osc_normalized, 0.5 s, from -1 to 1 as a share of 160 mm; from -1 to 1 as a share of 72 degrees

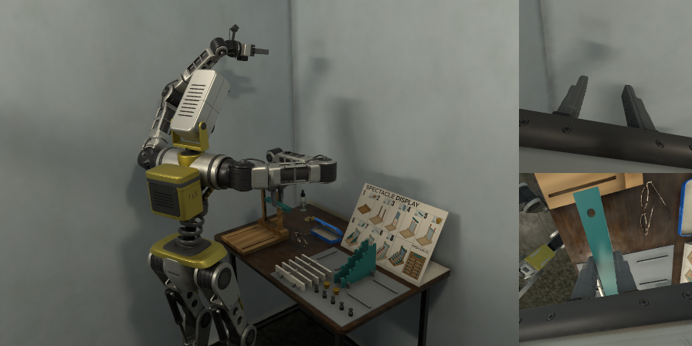R 365 -159 241, 0 0 -100, 92 -39 0, 23. L 539 -8 848, 91 -39 -17, -39 -92 0, 48. Base. Camera -1162 -1115 1018, 78 53 -33, 55 -84 -6

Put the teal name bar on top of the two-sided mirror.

[0.512, 0.448, 0.257, 0.001, -0.001, 0.000, 1.00, 0.000, 0.000, 0.000, 0.000, 0.000, 0.000, 0.12, 0.000, 0.000, 0.000]
